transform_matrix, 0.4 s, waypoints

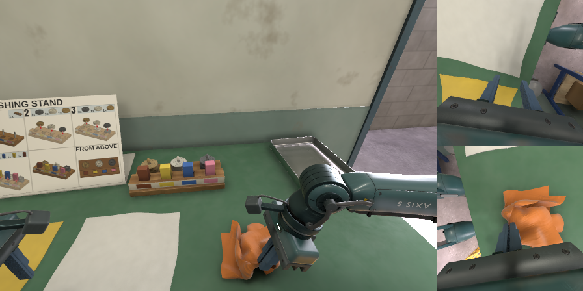R 333 -126 49, 0 33 -94, 100 0 0, 2. L 303 306 99, -2 1 -100, -100 -1 2, 44. Base. Head -6 31. Camera 119 -9 467, 85 -9 -52, -10 -99 0
right matrix: -0.004 1.000 -0.002 0.333 0.943 0.004 0.332 -0.126 0.332 -0.001 -0.943 0.049; gripper: 0.002
left matrix: 0.011 -1.000 -0.016 0.303 -1.000 -0.011 0.008 0.306 -0.008 0.016 -1.000 0.099; gripper: 0.044
base: 0.000 0.000 0.000
head: -0.101 0.549

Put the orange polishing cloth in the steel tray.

right matrix: -0.003 1.000 -0.003 0.323 0.944 0.004 0.331 -0.127 0.331 -0.002 -0.944 0.023; gripper: 0.005
left matrix: 0.011 -1.000 -0.016 0.303 -1.000 -0.011 0.008 0.306 -0.008 0.016 -1.000 0.100
head: -0.100 0.551
